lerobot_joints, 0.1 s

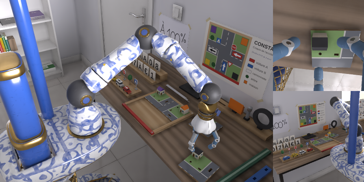R joints 1 54 -64 98 54 65 29, 414 -330 82, 0 1 -100, -35 -94 -1, 70, tips 0 -43 147, 37 21 147, -37 22 147. Torso joints 486. Base. Camera -178 -778 827, 44 69 -57, 84 -54 0
{"j1.pos": 0.9, "j2.pos": 53.7, "j3.pos": -64.1, "j4.pos": 97.8, "j5.pos": 53.5, "j6.pos": 64.9, "j7.pos": 29.0, "grip.pos": 49, "thumb_x.pos": 0.0, "thumb_y.pos": -42.8, "thumb_z.pos": 146.9, "index_x.pos": 37.2, "index_y.pos": 21.4, "index_z.pos": 146.6, "middle_x.pos": -37.0, "middle_y.pos": 21.5, "middle_z.pos": 146.7, "t1.pos": 486.0, "forward.pos": 0.0, "left.pos": 0.0, "turn_left.pos": 0.0}

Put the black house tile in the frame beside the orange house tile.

{"j1.pos": 1.5, "j2.pos": 54.1, "j3.pos": -63.5, "j4.pos": 97.9, "j5.pos": 54.0, "j6.pos": 64.1, "j7.pos": 28.6, "grip.pos": 49, "thumb_x.pos": 0.0, "thumb_y.pos": -43.1, "thumb_z.pos": 147.0, "index_x.pos": 36.9, "index_y.pos": 21.7, "index_z.pos": 146.3, "middle_x.pos": -37.3, "middle_y.pos": 21.7, "middle_z.pos": 146.7, "t1.pos": 486.0, "forward.pos": 0.1, "left.pos": 0.1, "turn_left.pos": 0.0}
